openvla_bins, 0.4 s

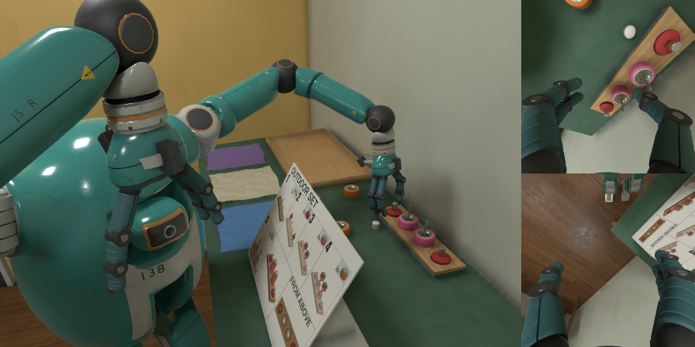R -110 81 441, 9 90 44, 57 -41 71, 126, tips 0 -75 146, 12 74 147, -12 74 147. L 352 81 1003, 21 93 29, 76 -35 55, 73, tips 0 46 146, 12 -44 147, -12 -44 147. Base. Camera 667, -9 -90 -43

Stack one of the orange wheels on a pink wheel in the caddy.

128 128 128 128 128 128 255 128 128 128 128 128 128 128 128 128 78 131 157 128 128 128 151 128 128 128 128 128 128 128 127 128 128 128 128
